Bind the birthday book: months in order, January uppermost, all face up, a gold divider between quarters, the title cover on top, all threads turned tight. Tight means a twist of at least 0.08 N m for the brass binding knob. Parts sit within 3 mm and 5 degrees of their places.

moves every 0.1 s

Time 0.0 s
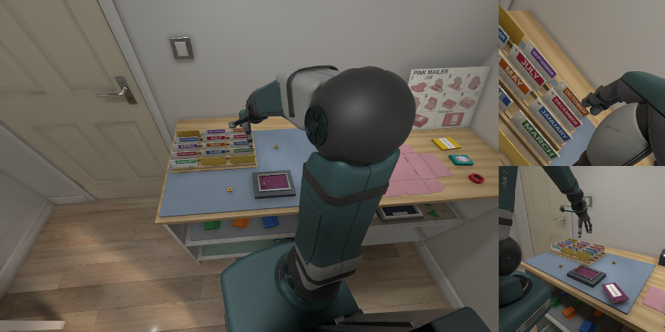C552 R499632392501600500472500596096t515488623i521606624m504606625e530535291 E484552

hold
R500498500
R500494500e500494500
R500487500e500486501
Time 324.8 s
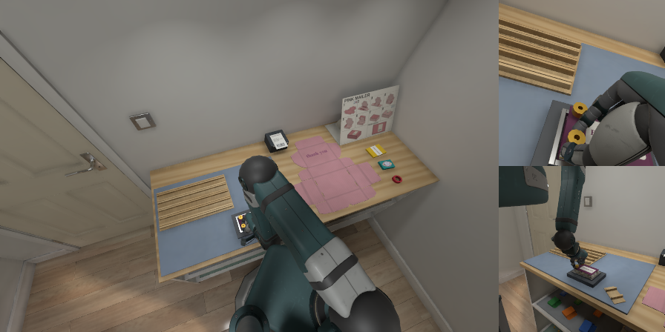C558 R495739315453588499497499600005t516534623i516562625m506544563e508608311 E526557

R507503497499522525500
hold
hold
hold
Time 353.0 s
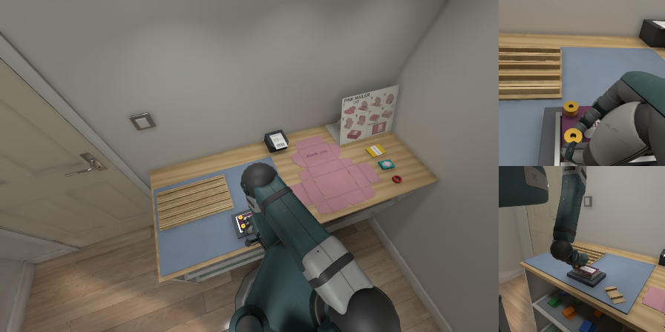C558 R496740315441581506510500599004t515534624i515561626m507544567e509618312 E526557

Rm500500502
R500500500500500500500t500500501i500500499m500500503
Rt500497501i500502500
R497499501500492490500t500494500i500505500m500500504
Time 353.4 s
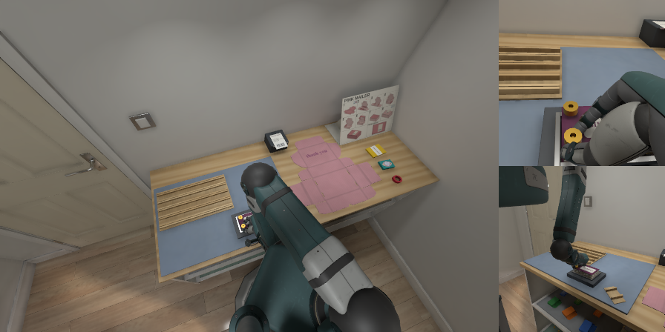C558 R496740315443582505508500600005t515533625i516562625m507543572e509618312 E526557

R495497502501479476500t500493499i500505500
R494497503502470470500t500495500
R494497502504468471500t500497500
R495498500507468476500
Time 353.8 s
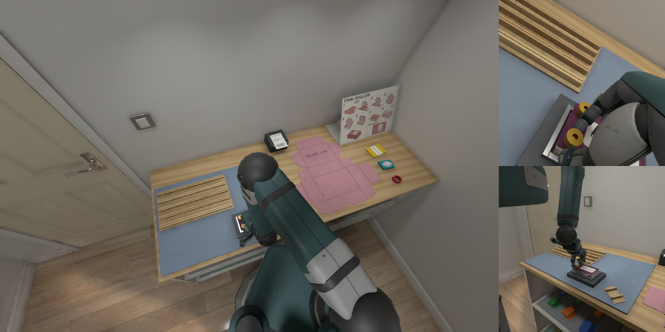C558 R495740316482598494465500594013t515527624i515566625m507544574e508604310 E526557

R495499499510468479500
R496499498512468481500
R496500497513468483500
R497501496516468484500
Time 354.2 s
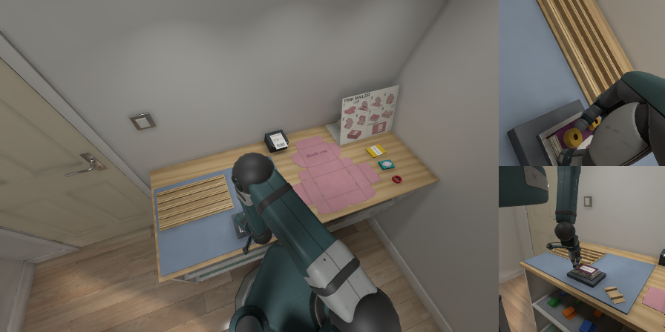C558 R495740316510599512425499566014t515527624i516566625m507544574e505600307 E526557

R498501495519468485500t500502500
R498501496515477490500t500506500i500497500
R499501498507490496500
Rt500505500i500496500
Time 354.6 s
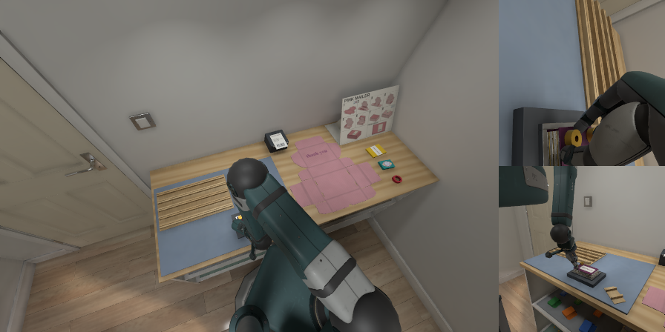C558 R495739315515594532410500543008t515531624i515565625m507544574e502603305 E526557

Rt500504500i500496500
Rt500504500i500501500
Rt500503499i500497499
Rt501509497i501491497m500500498
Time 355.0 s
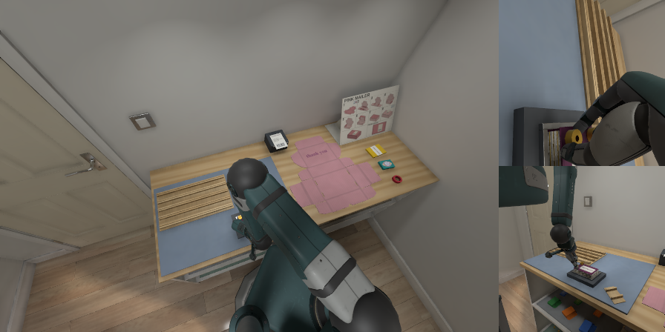C558 R495740315515594532410500543005t515534624i515564625m507544574e501603305 E526557

Rt501515495i502484495m500500497
R500500501496505502500t502515495i503485495
R500500502490513505500m500500497
R501500503488518508500t502509497i502491498m500500497
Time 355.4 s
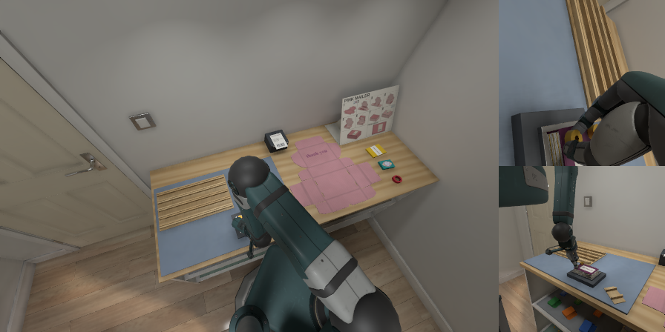C558 R495740315514597521416500555000t515537623i517559624m507544571e502601306 E526557

R502500503488520509500t501508497i500493498m500500497
R502500502489520509500t501507498i500494499m499500497
R502501502490520509500t501505499i500496499m500500497
R503501502491520510500t501503499i500496499m500500497
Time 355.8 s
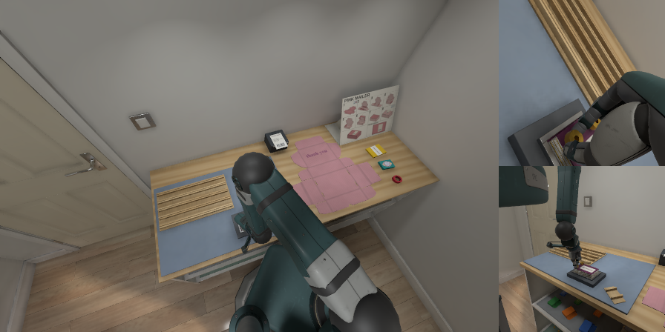C558 R495739316503600502437500577001t514536624i516559625m507544567e505600307 E526557

R503501501492520511500t502506499m500500497
R503501501493520511500t502505499m500500497
R504501501494519512500t502507498i501494498
R504501501495520513500t501505498i501495498m500501498
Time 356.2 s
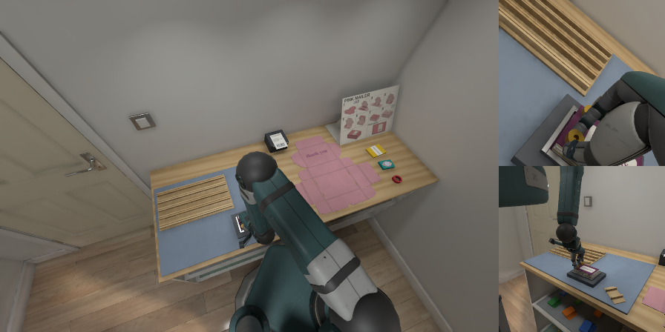C558 R495740316484599494463500593001t515536624i516560625m507544564e507602309 E526557

R504501500495520514500i501495499m500501499
R503501500497514510500
R502501500499506505500t500504499
R501501500t501506498i501494498
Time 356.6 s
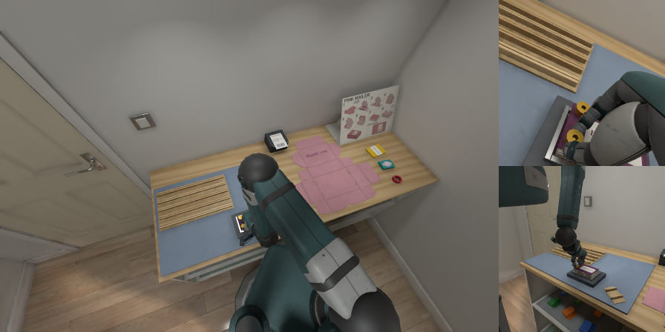C558 R495740316471595494479500598001t515536623i516560625m507545563e508605310 E526557

Rt501508498i501492497
Rt501506498i501494498
Rt500503499i500497499
Rt500499500i500501500
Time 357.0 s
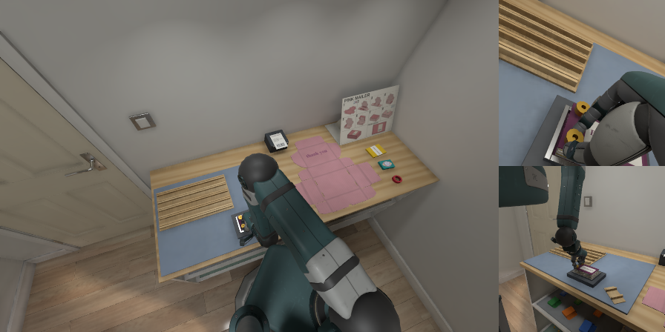C558 R495740316471595494479500598001t515536623i516559625m507545563e508605310 E526557

Rt500497500i500503500
Rt500495500i500505500
Rt500495500i500505500
hold
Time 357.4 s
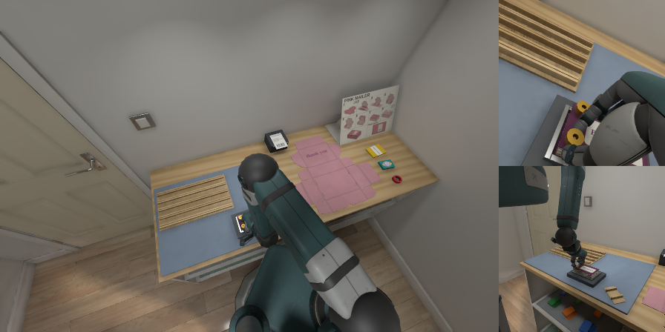C558 R495740316471596494479500598009t514531624i516564625m507545563e508605310 E526557

hold
Rt500498500m500499502
R499499500502493494500
R497498500504481486500
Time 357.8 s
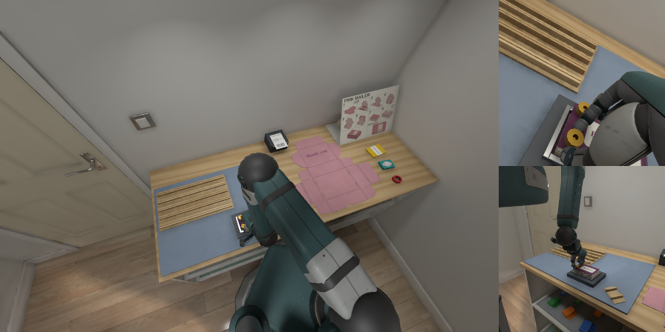C558 R495740316478597494470500596011t514529624i516565625m507544565e508604310 E526557

R496499499507474482500i499500501m500500503
R496499499509472482500m500500504
R497499498510472484500t500498501i499501501m500500506
R497500497511472485500t501498501i500501500m500499503
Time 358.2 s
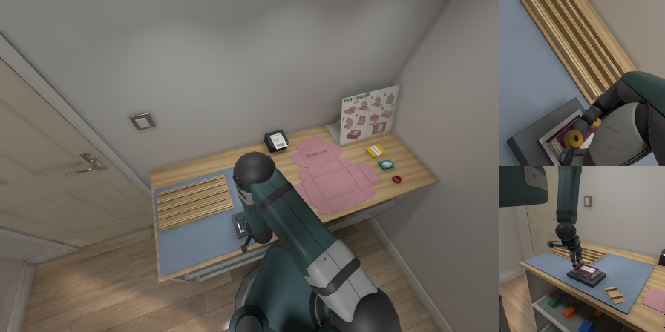C558 R495739316505600505434500575012t514528624i515566626m507544569e505600307 E526557

R497501497514472486500m500500502
R498501496516472488500t501501500i500498500m499500504
R499501496512480491500t500505500i500496500
R500501498505491496500i500496500
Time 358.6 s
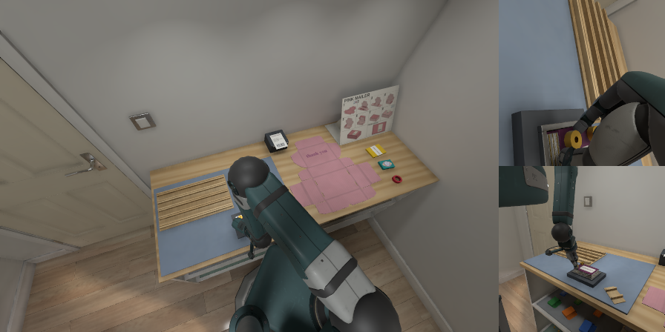C558 R495739315515595527412500548010t515530624i515564626m506543573e502602305 E526557

R500501500t500505500i500495500
Rt500504500i500495500
Rt500501500i500498500
Rt501507498i501493498m500500499
Rt501513496i502487495m500500497
Rt502516494i503484494
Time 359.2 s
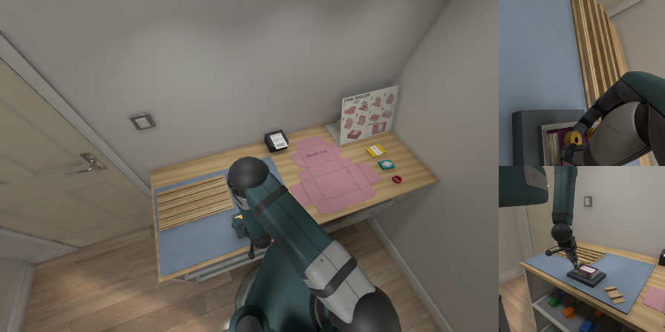C558 R495739315515595527412500548005t515533624i515561626m506544573e502602305 E526557

R501501501497505502500m500500497
R501500501492512505500t501513496i502488496m500500497
R501500502490516507500t501512496i502488496m501500497
R502500502490518508500t502511497i501489497m501500497
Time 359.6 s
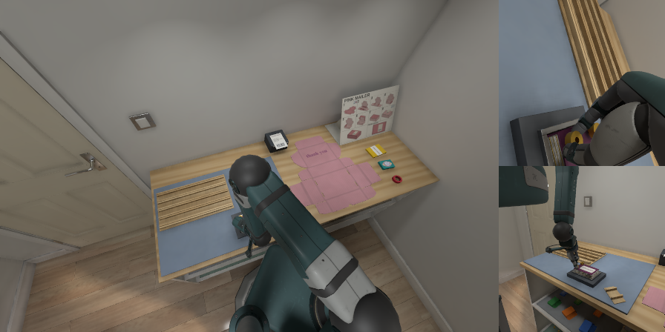C558 R495740315512598516420500560002t514535624i516559625m506544569e503601306 E526557

R502500502490518508500t503510497i501491497m500500497
R502501502491518508500t505512496i502488496m500500497
R503501502492518509500t505514495i502486495m500500497
R504501502493518509500t506516495m500500497
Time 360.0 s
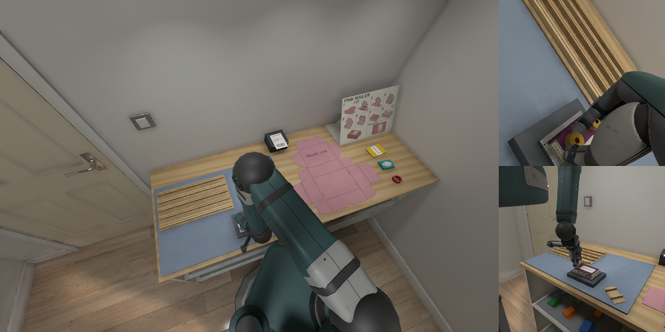C558 R494739316501600501439500579004t512533624i516560625m507544566e505600307 E526557

R504501501494517510500
R504501500494518510500t507517495m500501498
R504501500495518511500
R505502500495518512500t509516495
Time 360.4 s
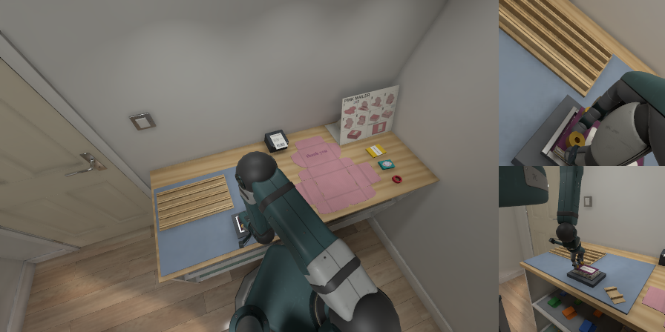C558 R495739316484599494462500592005t511533624i516561625m507545563e507602309 E526557

R504502500497513509500
R503501500499506504500
R503501500
hold
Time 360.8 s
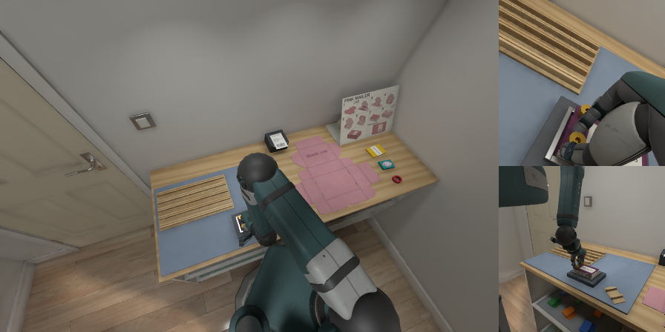C558 R495740316475597493473500596004t517534624i516560625m507545563e508604310 E526557

Rt501514495i502486495
Rt500507498i501493498
Rt499500500i500501500
R502500499502491493500t500498500i500502500
R500500499506477484500t500496500i500504500
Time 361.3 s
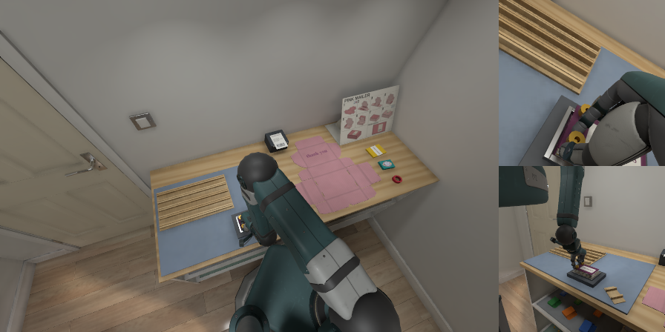C558 R495740316480598494468500595007t518533624i516563625m507545563e507603309 E526557

R498500499510468479500t500496500
R497500498513465479500i500502500
R496500497516465482500i499502500
R497501496519465484500t498501500i499500500m500499503
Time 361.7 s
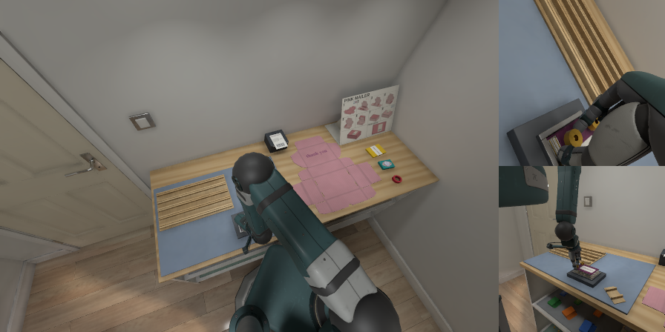C558 R495739316509599511426499567011t518529624i516565625m507545563e504600307 E526557

R498501496515474488500t498504500i500496500m499499511
R499500498507488495500t498504500i500496500
Rt499504500i501495500
Rt499500500i500499500m500500503
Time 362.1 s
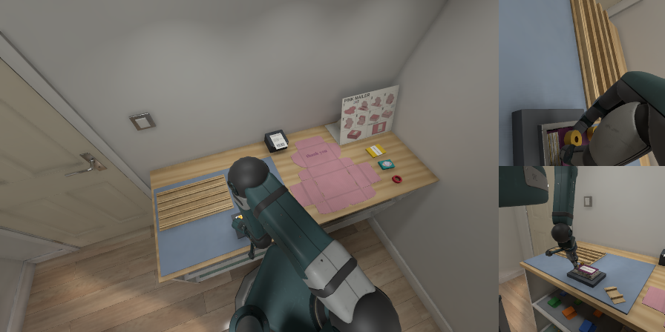C558 R495739315515595528412500548008t516531624i515563626m506544573e502602305 E526557

Rt500507498i501492498m500500499
Rt501514496i502485495m500500497
Rt501514496
Rt500509497i501491497m500500497
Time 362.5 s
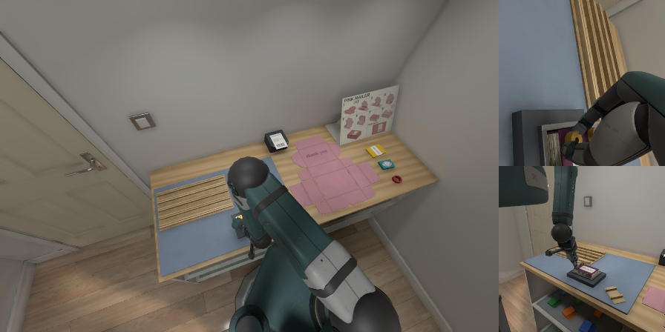C558 R495739315515595527412500548000t516536623i516558624m506544571e502602305 E526557

R501500501497505502500t500506498i501493498m500500497
R501500502492512505500t500508497i501491497m500500497
R502500503490516507500t501510497i502490497m500500497
R502500503490518508500t501511497i502488496m500500497
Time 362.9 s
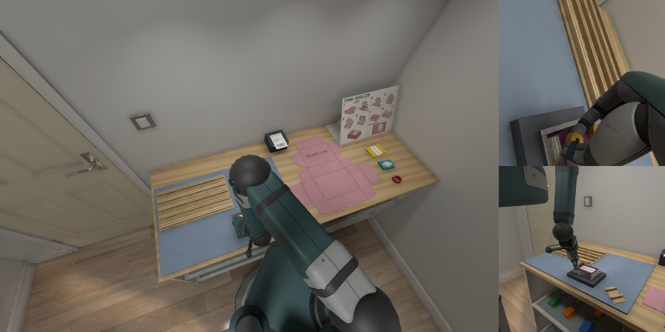C558 R495739316512598516420499560000t515536623i516558624m506544568e503601306 E526557

R503501503490518508500t501513496i502487495m500500497
R503500503491518508500t502514495i502486495m500500497
R504500503492518509500m500500497
R505501503493519510500m500501498
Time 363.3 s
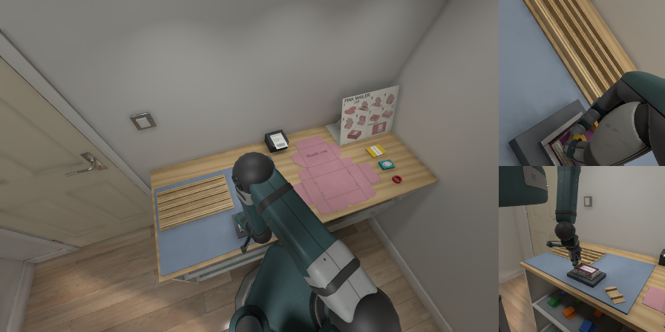C558 R495739316501600501439500579000t517539622i517555624m506544564e505600308 E526557

R506502502493519510500m500501498
R507502502494518510500
R507501501495518511500
R507502501495518512500
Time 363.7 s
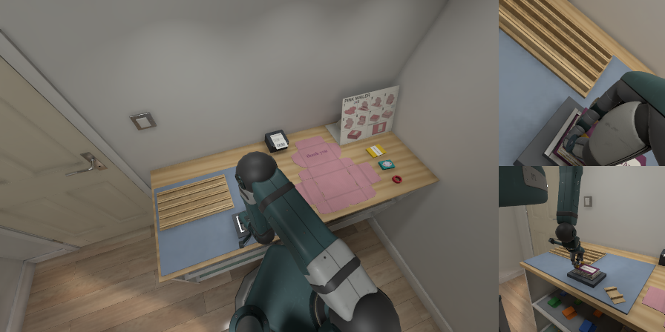C558 R495739316484599494462499593000t519543621i518551623m506545563e507602309 E526557

R507502500496514509500t498507498
hold
hold
Rt497506498i501493497
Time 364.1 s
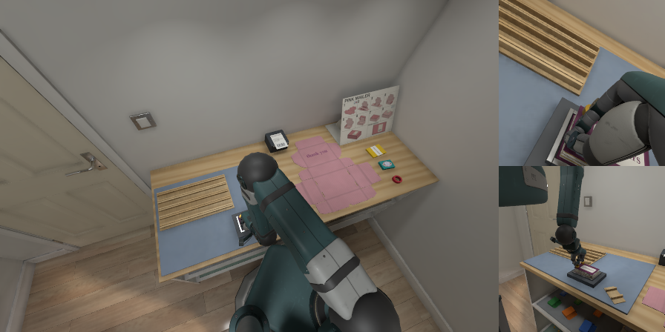C558 R495739316475597493473500596000t520546621i518550622m506545563e508603310 E526557

hold
Rt496502499i500496498m500500501
Rt495492502i498506502m500499505
R505502499t495481503i498517503m500498508
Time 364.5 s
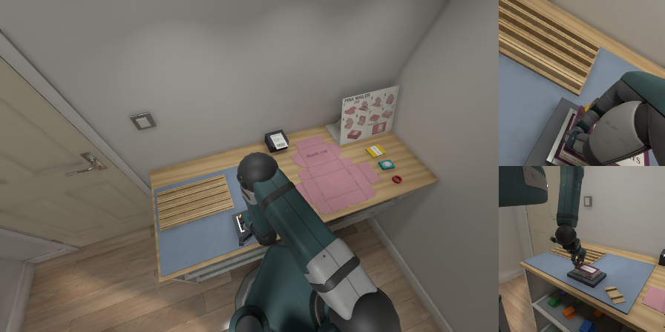C558 R495739316475597493473500596000t520545621i518550622m506545564e508603310 E526557

Rt495478503i497520503m500499506
Rt493476503i496523503
Rt491479502i497517502m500500505
Rt492486501i498508501
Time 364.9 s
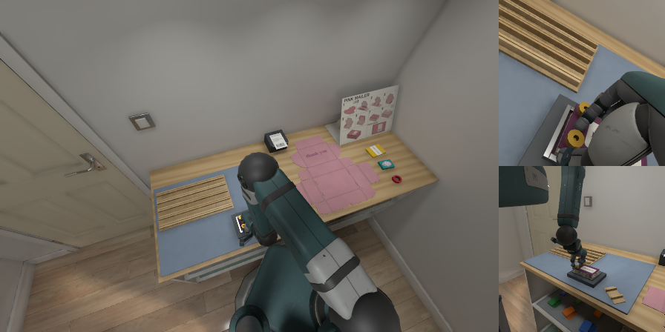C558 R495740316476597493474500596019t515523624i515571625m506543570e508604310 E526557

Rt499499500i500502500m500500504
Rt501504500i500498500
Rt502505500i500497500
R500497500i500497500
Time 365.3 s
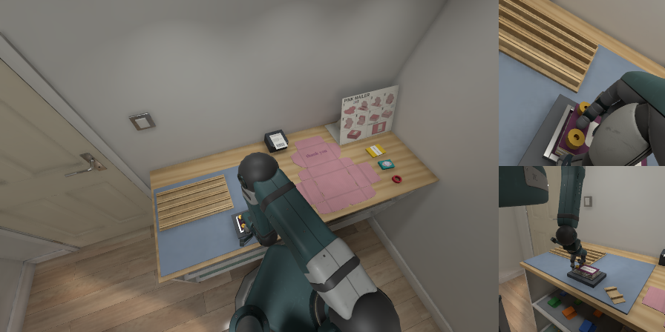C558 R495740316476597493474500596021t514522624i515572625m506543574e508604310 E526557

R499493500t501502500i500498500
R499487500
R500484499500501501500t500499500i500501500
R501483500499502501500i500501500
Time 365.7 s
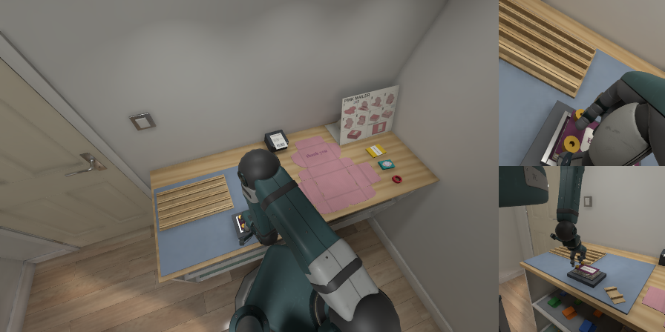C558 R495735316475597493474500597019t515523624i515571625m506543574e508599309 E526557

R501484501499503502500t500497500i500502500
R500485502500503503500
R500488501500503502500
R500494500
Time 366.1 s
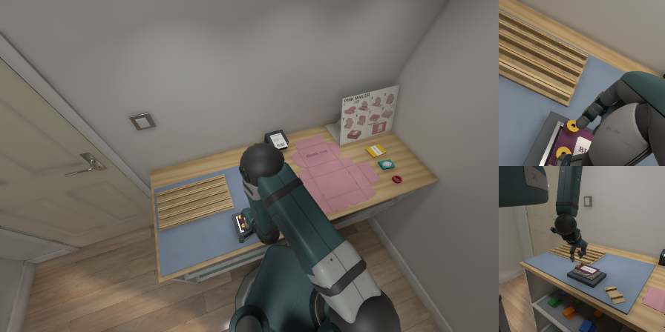C558 R495728316472596494478500598023t515521624i515573625m506543574e509593308 E526557

R500498500
hold
hold
R500501501501498499500
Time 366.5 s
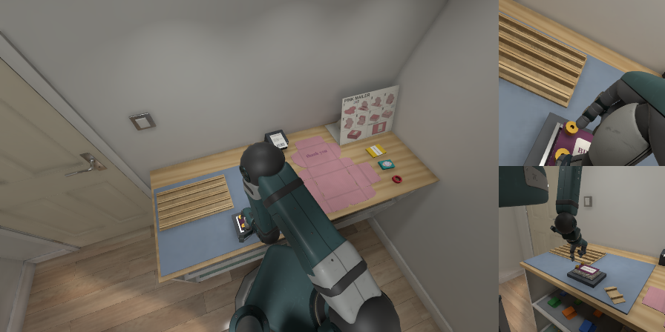C558 R495728316472596494478500598023t515521624i515573625m506543574e510592308 E526557

R499501502502495497500t500501500
R498501503503493495500
R498501503504492495500i500498500
R498501503504491494500i500499500
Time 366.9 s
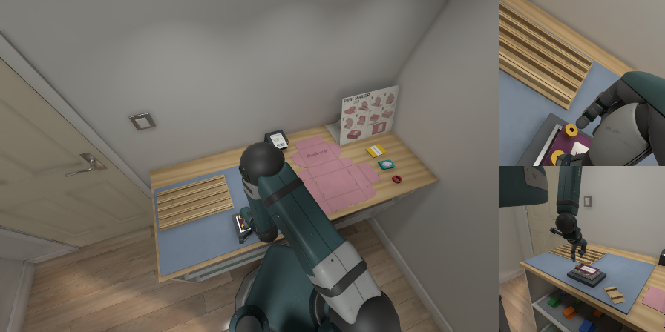C558 R495729318479598496468497595022t515521624i515572625m506543574e509592308 E526557

R497501504504491494500i500499500
R497501504504491494500t500501500
R498502503504491494500t500500501i500499500
R498501503504491494500t500504499i500495499m500500499
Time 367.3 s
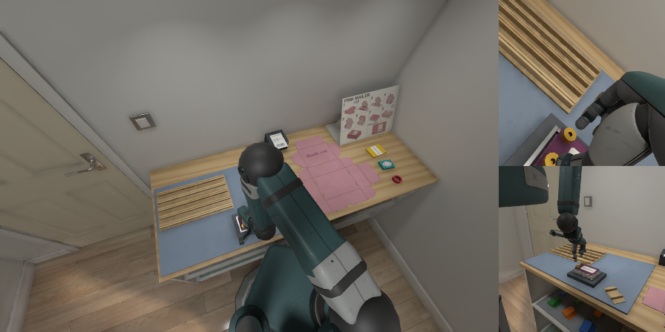C558 R494729319489599500454495589021t515522625i515571625m506543574e509592307 E526557

R498501503504491495500t501500500i500499500m500501500
R498501503504491495500t500501500m500501500
R498502503504491494500i500501500m500500501
R498502503504491494500t500504499i501496499m500500499
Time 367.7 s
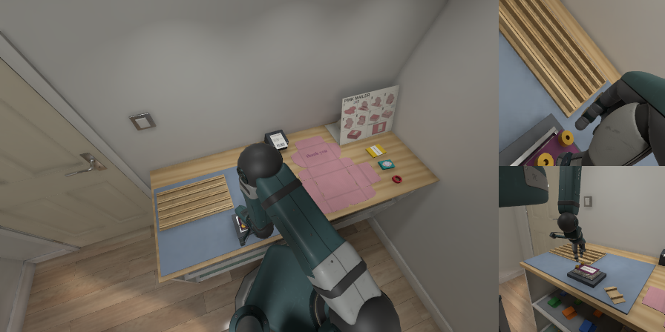C558 R494730321497600505442494581020t515523624i515570625m506544574e508591307 E526557

R498501503504491495500t500501500i500499500m500499500
R498501503504491495500t500504499i500496499m500500499
R498502503504491495500t500498501i500502501m500500501
R498502503504491495500t500504499i500496499m500500499
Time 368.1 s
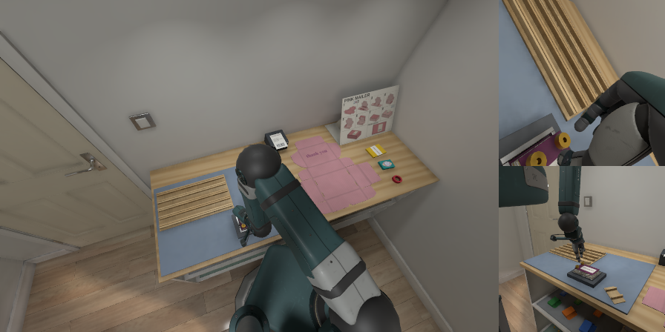C558 R493731323505599512431494572016t515525624i516569625m506543574e507592307 E526557

R498501503504491494500t500498501i500502501m500500501
R498501503504491494500t500505499i500496499m500500499
R498502503504491495500t500498501i500502501m500500501
R498502503504491495500t500504499i500496499m499500500
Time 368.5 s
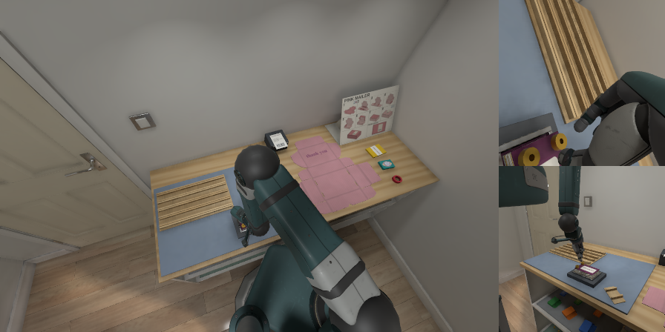C558 R492731324511597519422497562014t515526624i516568625m506543574e507592306 E526557

R498501503504491495500t500499500i500501500m500500501
R498502502504491495500
R499504502504492495500
R499510502503494496500
